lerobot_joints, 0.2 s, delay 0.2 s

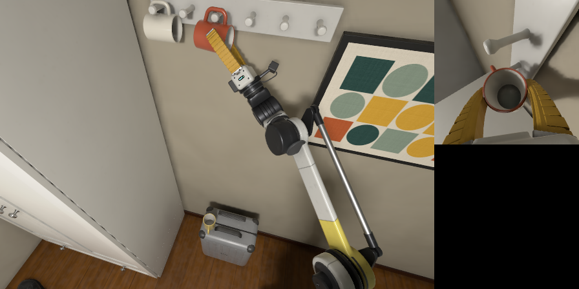R joints 8 29 63 -29 -39 -108, 823 -33 1714, 81 19 55, 51 -70 -50, 75. Torso joints 88. Camera 271 281 2002, 55 -32 -77, -49 -87 1
{"j1.pos": 8.1, "j2.pos": 28.8, "j3.pos": 63.0, "j4.pos": -28.8, "j5.pos": -39.3, "j6.pos": -107.5, "grip.pos": 68, "t1.pos": 87.8}

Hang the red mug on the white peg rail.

{"j1.pos": 8.7, "j2.pos": 30.9, "j3.pos": 61.9, "j4.pos": -29.0, "j5.pos": -39.6, "j6.pos": -106.9, "grip.pos": 58, "t1.pos": 87.9}
